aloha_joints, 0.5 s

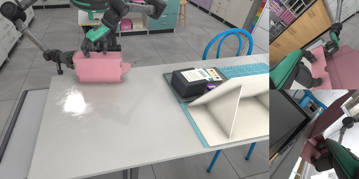R joints 40 63 -69 105 -134 -32 93, 537 -139 819, 97 21 12, -21 98 1, 2, tips 16 45 120, 23 61 125, 6 62 125, -10 43 57, -22 41 51. L joints 81 20 -61 77 89 -74 -35, 562 -34 905, 0 -3 -100, -11 99 -3, 58, tips 15 -11 124, 24 -83 125, 6 -83 125, -10 -40 66, -21 -39 60. Torso joints 190. Base. Camera 1272 -10 1284, -74 16 -65, 20 98 2
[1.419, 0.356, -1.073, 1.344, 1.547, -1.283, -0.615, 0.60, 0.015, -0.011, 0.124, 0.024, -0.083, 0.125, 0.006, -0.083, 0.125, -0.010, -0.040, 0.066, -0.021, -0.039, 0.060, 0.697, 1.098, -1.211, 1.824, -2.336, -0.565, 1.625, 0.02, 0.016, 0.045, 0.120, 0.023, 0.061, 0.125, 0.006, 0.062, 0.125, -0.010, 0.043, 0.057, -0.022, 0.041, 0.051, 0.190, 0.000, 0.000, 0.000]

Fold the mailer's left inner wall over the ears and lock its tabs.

[1.389, 0.361, -1.071, 1.341, 1.551, -1.255, -0.636, 0.54, 0.018, -0.016, 0.125, 0.024, -0.084, 0.125, 0.006, -0.083, 0.125, -0.010, -0.040, 0.065, -0.022, -0.039, 0.060, 0.780, 1.111, -1.282, 1.778, -2.455, -0.621, 1.783, 0.00, 0.021, 0.074, 0.102, 0.020, 0.039, 0.115, 0.005, 0.041, 0.114, -0.010, 0.043, 0.056, -0.022, 0.042, 0.051, 0.189, 0.000, 0.000, 0.000]
